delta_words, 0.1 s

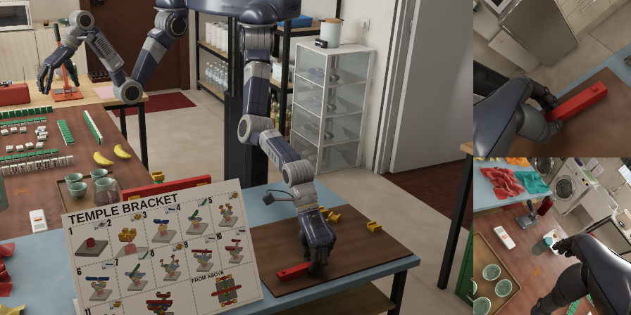R -587 518 1663, 0 100 0, -68 0 -73, 96, tips 15 -12 123, 21 106 124, 4 106 125, -13 107 122, -28 104 102. L 203 800 1072, 0 100 1, -43 0 90, 13, tips 15 -33 124, 24 -61 126, 6 -61 125, -10 -40 59, -21 -40 54. Base. Camera 837, 1 42 91, 100 -1 0

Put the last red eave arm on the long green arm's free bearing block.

R right 0 tipaway 0 L up 31 away 1 tipaway 0 close 13t501484495i498509497m499508497r500499499l500499498 B500500500
